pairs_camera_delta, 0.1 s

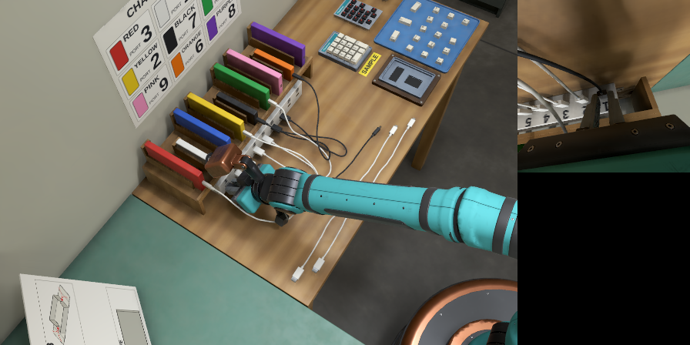R -60 34 1317, -56 -2 83, -57 74 -37, 15. Camera 1199, -6 -48 -87

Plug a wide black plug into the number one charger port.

position x=-6 y=-3 z=+2 rotation rx=+0.3 ry=-0.4 rz=+0.2 grip=-15
